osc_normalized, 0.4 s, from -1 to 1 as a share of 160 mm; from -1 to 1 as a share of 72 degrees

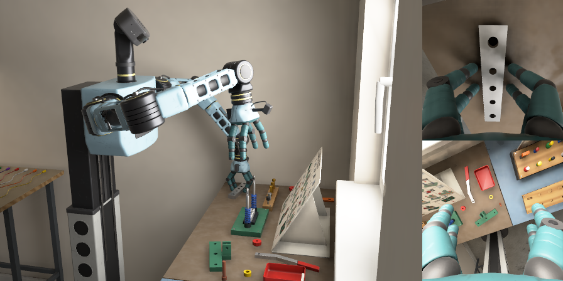R 513 -198 1192, 16 -6 -98, -34 -94 0, 112, tips 19 -66 131, 19 66 131, -19 66 131, -19 -66 131. L 340 517 796, -1 0 -100, 98 -18 -1, 44, tips 19 30 131, 19 -30 131, -19 -30 131, -19 30 131. Base. Camera 754 -1503 1581, -25 93 -26, 97 26 -2

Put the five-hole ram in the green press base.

[0.000, 0.000, 0.000, 0.000, 0.000, 0.000, -1.00, 0.000, 0.000, 0.000, 0.000, 0.000, 0.000, 0.000, 0.000, 0.000, 0.000, 0.000, 0.000, 0.000, 0.000, 0.000, 0.000, 0.000, 0.000, 0.56, 0.000, -0.058, -0.003, 0.000, 0.070, -0.002, 0.000, 0.068, -0.003, 0.000, -0.063, -0.005, 0.000, 0.000, 0.000]
